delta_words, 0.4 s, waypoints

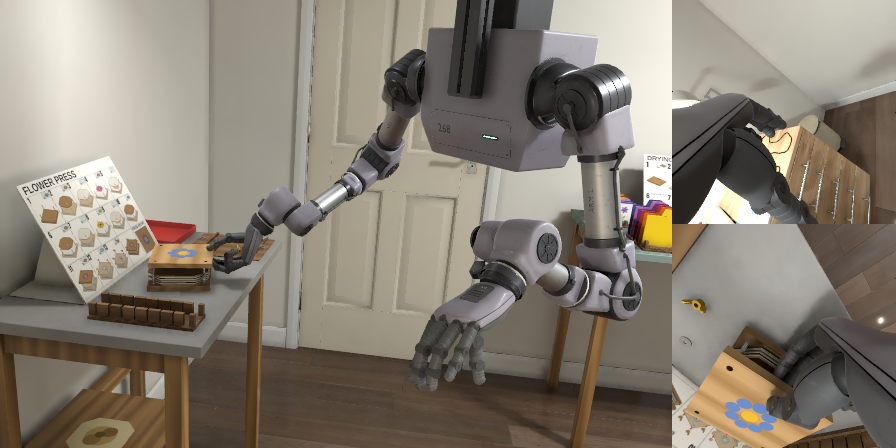R -282 534 1507, -97 20 -14, 20 98 2, 21, tips 15 30 124, 22 65 125, 5 65 125, -11 40 66, -27 38 59. L 183 426 761, -9 96 -28, 84 22 49, 96, tips 15 12 123, 26 -105 124, 5 -106 125, -16 -106 122, -40 -102 103. Base. Camera 606, 2 28 96, 100 -6 0

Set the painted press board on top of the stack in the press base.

R left 3 up 1 near 1 tipleft 2 close 1t500500500i500500500m500499500r500501499l500500500 L right 0 B500500500
